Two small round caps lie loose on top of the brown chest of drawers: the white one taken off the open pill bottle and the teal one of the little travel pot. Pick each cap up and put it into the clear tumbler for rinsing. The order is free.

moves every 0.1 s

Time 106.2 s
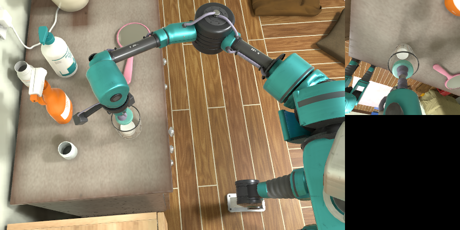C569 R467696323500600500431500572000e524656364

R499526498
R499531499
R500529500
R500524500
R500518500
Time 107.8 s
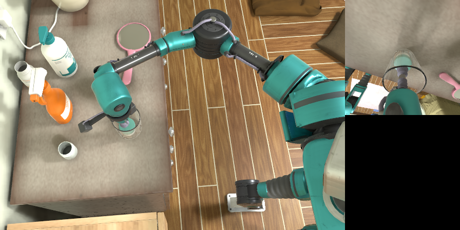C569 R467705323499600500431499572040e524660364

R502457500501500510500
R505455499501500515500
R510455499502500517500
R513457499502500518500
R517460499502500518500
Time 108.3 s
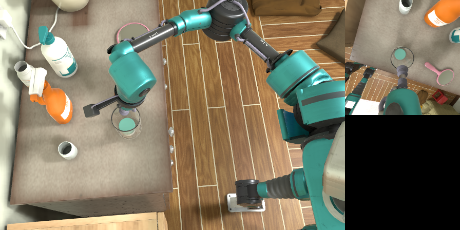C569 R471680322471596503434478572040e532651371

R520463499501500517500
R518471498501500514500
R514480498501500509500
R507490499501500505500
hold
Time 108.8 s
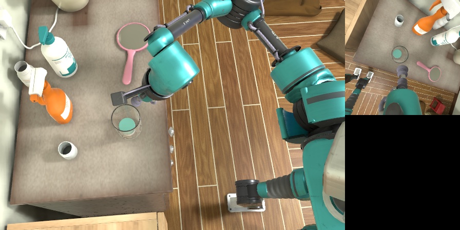C569 R479667322450586504441462571040e539647376

hold
R500500500
hold
hold
hold
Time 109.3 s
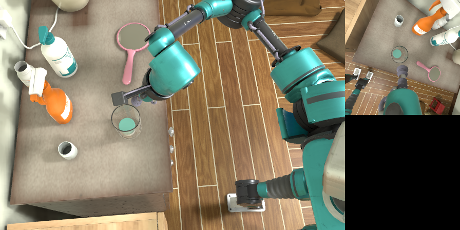C569 R479667322450586504441462571040e539647376

hold
hold
hold
hold
hold
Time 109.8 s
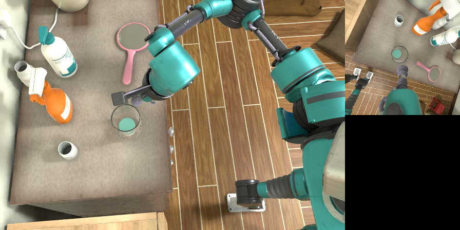C569 R479667322450586504441462571040e539647376

done
